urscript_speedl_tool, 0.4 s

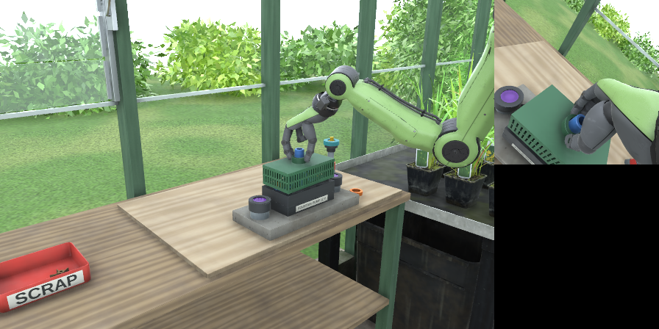R 132 311 1038, 1 100 2, -76 -1 65, 32, tips 15 25 124, 24 71 125, 6 71 125, -10 43 56. Base. Camera 486, -1 31 95, 100 2 0

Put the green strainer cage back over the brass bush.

speedl(in_tool([0.000, 0.000, 0.013, 0.00, 0.01, 0.00]), a=5)
rq_move(206)
set_thumb([-0.004, -0.067, 0.022])
set_index([0.004, 0.034, 0.012])
set_middle([0.001, 0.032, 0.012])
set_ring([0.000, 0.000, 0.000])
set_base([0.000, 0.000, 0.000])
